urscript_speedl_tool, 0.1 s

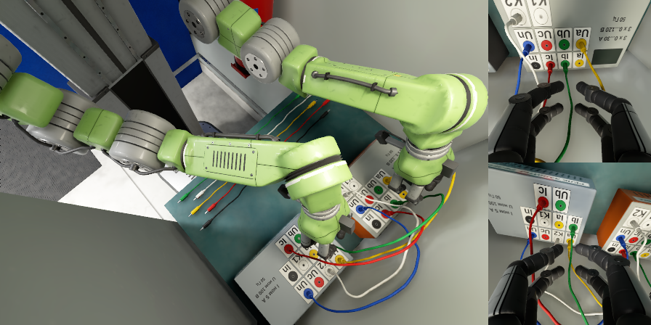R 146 520 -1, 30 90 -33, 60 9 79, 16, tips 18 -16 146, 18 16 147, -18 16 147, -18 -16 146. L 344 520 102, 37 88 -28, 74 -10 66, 16, tips 18 16 147, 18 -16 147, -18 -17 146, -18 16 147. Base. Camera 746, -6 95 30, 100 6 0

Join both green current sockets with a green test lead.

speedl(in_tool([0.069, -0.014, -0.038, 0.00, 0.19, -0.67]), a=5) # right
rq_move(217) # right
set_thumb([0.000, 0.000, 0.000]) # right
set_index([0.000, 0.000, 0.000]) # right
set_middle([0.000, 0.000, 0.000]) # right
set_ring([0.000, -0.016, 0.000]) # right
speedl(in_tool([0.100, 0.016, -0.051, -0.01, 0.21, 0.61]), a=5) # left
rq_move(216) # left
set_thumb([0.000, 0.015, 0.000]) # left
set_index([0.000, -0.010, 0.000]) # left
set_middle([0.000, -0.013, 0.002]) # left
set_ring([0.000, 0.018, 0.000]) # left
set_base([0.000, 0.000, 0.00])
